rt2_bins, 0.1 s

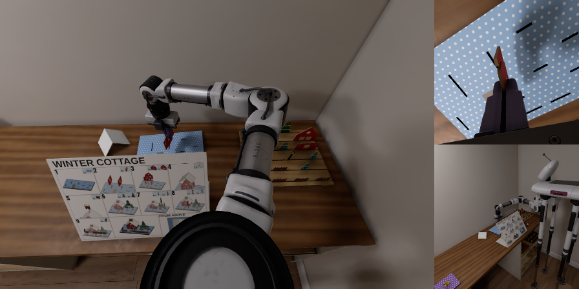R 733 200 92, -1 0 -100, -19 -98 0, 2. Base. Head 0 53. Camera 244 0 669, 61 0 -80, 0 -100 0

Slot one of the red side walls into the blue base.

0 129 142 127 129 127 142 255 128 128 128 128 128
